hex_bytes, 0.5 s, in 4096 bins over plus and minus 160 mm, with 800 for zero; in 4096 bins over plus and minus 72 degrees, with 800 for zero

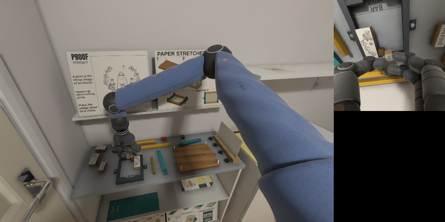R -224 579 560, -2 99 16, -100 -3 3, 6, tips 0 -17 159, 15 15 162, -15 7 158. Base. Head -16 28. Camera 641, 0 47 88, 100 0 0

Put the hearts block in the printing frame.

7F97FB8127C38387FDFFF800800800800800800800800800800800800800800
